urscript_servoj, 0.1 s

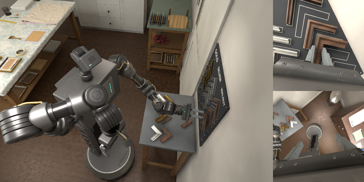R joints 163 25 -125 107 -77 61 158, 392 -233 1476, 0 0 -100, 0 -100 0, 110. L joints 26 22 -39 102 45 -26 -36, 692 273 1199, 97 15 18, 23 -67 -70, 24. Torso joints 900. Base. Camera 622 -438 2198, -31 53 -79, 87 49 -1
servoj([2.8466, 0.4329, -2.1860, 1.8737, -1.3481, 1.0692, 2.7592]) # right
rq_move(0) # right
servoj([0.4491, 0.3812, -0.6846, 1.7743, 0.7808, -0.4467, -0.6208]) # left
rq_move(199) # left
set_torso([0.900])
set_base([0.000, 0.000, 0.0000])

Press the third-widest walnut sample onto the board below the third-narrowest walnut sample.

servoj([0.4733, 0.3789, -0.6769, 1.7279, 0.7520, -0.4380, -0.5871]) # left
rq_move(202) # left
set_base([0.000, 0.000, 0.0001])
